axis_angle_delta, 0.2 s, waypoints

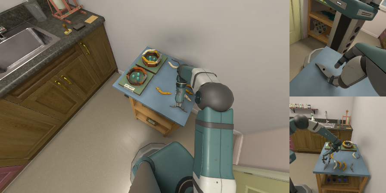R 331 369 42, 18 -31 -93, -84 -54 1, 15, tips 15 26 125, 15 67 126, 6 44 74. Base. Head 62 63. Camera -30 229 740, 21 40 -89, 88 -47 0

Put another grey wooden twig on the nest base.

position: 0.0 0.1 -1.6; rotation: 0.92 -0.10 -0.37 0.2; thumb: 0.0 0.0 0.0; index: 0.1 0.1 0.0; middle: 0.0 0.0 0.0
